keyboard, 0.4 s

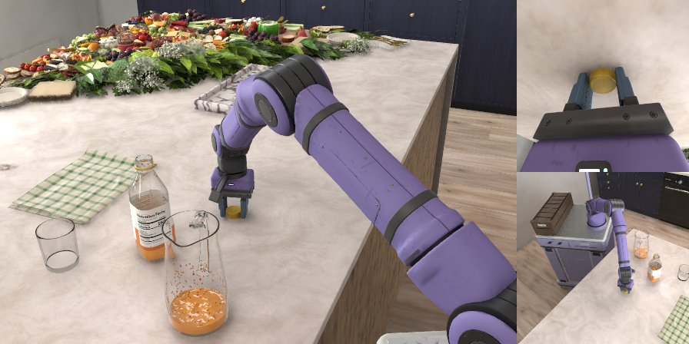R -76 778 1229, -1 100 0, -99 -1 15, 39. Camera 792, -1 48 88, 100 2 0

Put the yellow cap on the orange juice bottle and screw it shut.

> a1 r27 s1 q5 x10
